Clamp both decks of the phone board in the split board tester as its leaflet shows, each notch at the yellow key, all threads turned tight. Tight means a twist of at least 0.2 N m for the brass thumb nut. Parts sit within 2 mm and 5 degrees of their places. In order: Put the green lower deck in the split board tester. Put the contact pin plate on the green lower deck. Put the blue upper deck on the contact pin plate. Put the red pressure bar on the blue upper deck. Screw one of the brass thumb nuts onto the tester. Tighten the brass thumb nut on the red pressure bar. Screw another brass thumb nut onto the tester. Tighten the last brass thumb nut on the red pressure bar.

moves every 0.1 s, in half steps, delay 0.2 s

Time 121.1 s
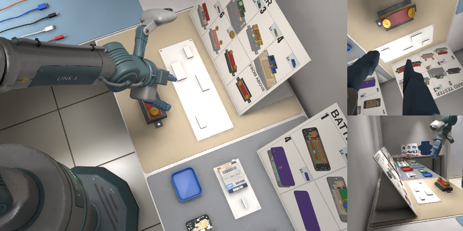C570 R495705348540587529518461590060e412584289

hold
hold
hold
hold
hold
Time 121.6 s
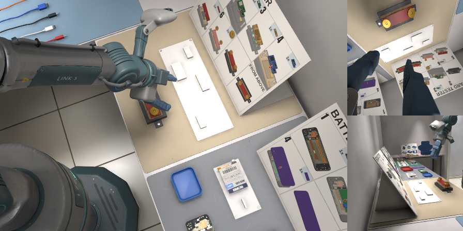C570 R495705348540587529519461590060e412584289

done
